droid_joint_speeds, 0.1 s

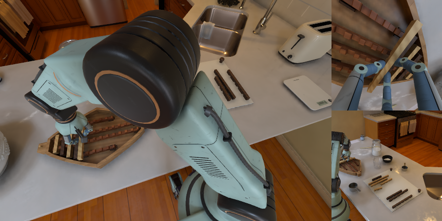R joints -51 31 91 1 44 -39, 334 473 70, 2 21 -98, 3 98 21, 24, tips 0 -12 147, 20 13 147, -21 13 147. Torso joints 276. Base. Camera 38 190 596, 49 -15 -86, -30 -96 0

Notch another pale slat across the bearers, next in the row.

[0.00, 0.01, -0.01, 0.00, 0.01, -0.01, 0.94, 0.000, 0.000, 0.000, 0.000, 0.000, 0.000, 0.000, 0.000, 0.000, 0.000, 0.000, 0.000, 0.00]
